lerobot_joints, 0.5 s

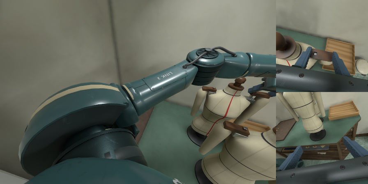R joints -23 21 45 126 -85 87 -52, 319 -315 977, 57 71 -42, 75 -66 -9, 110. L joints 102 1 -98 47 -118 87 82, 687 100 1135, 53 41 -74, 60 -80 -1, 55. Torso joints 431. Base. Head 61 37. Camera 71 76 1374, 39 70 -60, 87 -49 0
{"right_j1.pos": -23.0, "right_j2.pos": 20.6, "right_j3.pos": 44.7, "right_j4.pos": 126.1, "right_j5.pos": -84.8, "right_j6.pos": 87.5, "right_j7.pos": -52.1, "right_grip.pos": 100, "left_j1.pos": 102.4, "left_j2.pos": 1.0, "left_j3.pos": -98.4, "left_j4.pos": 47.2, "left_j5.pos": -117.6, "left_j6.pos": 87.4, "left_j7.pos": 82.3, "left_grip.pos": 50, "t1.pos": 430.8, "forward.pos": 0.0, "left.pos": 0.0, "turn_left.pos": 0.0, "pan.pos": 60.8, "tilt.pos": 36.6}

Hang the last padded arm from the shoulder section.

{"right_j1.pos": -23.0, "right_j2.pos": 20.7, "right_j3.pos": 44.7, "right_j4.pos": 126.1, "right_j5.pos": -84.8, "right_j6.pos": 87.5, "right_j7.pos": -52.0, "right_grip.pos": 100, "left_j1.pos": 105.4, "left_j2.pos": 4.4, "left_j3.pos": -96.8, "left_j4.pos": 59.8, "left_j5.pos": -115.7, "left_j6.pos": 94.1, "left_j7.pos": 89.8, "left_grip.pos": 41, "t1.pos": 430.6, "forward.pos": 0.0, "left.pos": 0.0, "turn_left.pos": 0.0, "pan.pos": 60.7, "tilt.pos": 36.5}
